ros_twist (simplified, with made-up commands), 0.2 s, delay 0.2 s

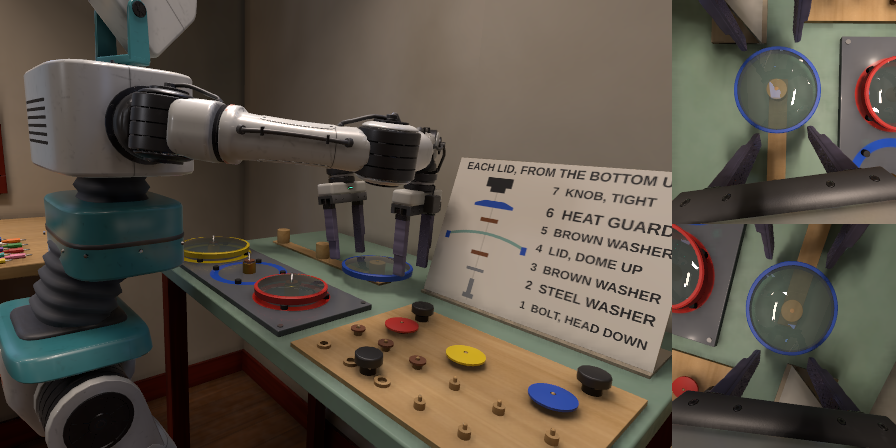R 539 -320 50, -1 2 -100, 99 11 -1, 85. L 519 -144 46, 2 -18 -98, -99 -11 0, 85. Base. Camera -190 -850 308, 67 71 -19, 73 -68 4

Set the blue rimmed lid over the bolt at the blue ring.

right_twist: {linear: {x: -0.005, y: 0.032, z: -0.023}, angular: {x: 0.00, y: 0.00, z: 0.00}}
right_gripper: {position: 0.085}
left_twist: {linear: {x: 0.003, y: -0.032, z: -0.023}, angular: {x: 0.00, y: 0.00, z: 0.00}}
left_gripper: {position: 0.085}
cmd_vel: {linear: {x: 0.000, y: 0.000}, angular: {z: 0.00}}
